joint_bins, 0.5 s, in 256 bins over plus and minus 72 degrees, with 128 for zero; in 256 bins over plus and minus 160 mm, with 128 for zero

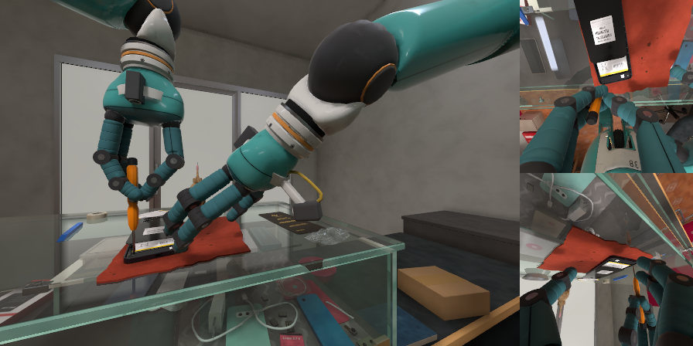R joints 113 70 -102 136 50 -41 -16, 439 -64 46, 56 46 -69, -64 77 0, 85, tips 0 -51 145, 12 51 147, -12 51 147. L joints 115 38 -83 82 -69 92 -31, 459 20 93, -2 4 -100, -16 -99 -4, 0, tips 0 4 145, 12 -6 147, -12 -4 146. Torso joints 485. Base. Head -22 0. Camera 191 -34 114, 92 -38 0, -38 -92 0

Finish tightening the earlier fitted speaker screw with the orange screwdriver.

128 128 128 128 128 128 128 172 128 128 128 128 128 128 128 128 128 123 131 136 136 121 130 33 0 128 128 128 128 128 128 128 128 128 128 128 128 128 128 128
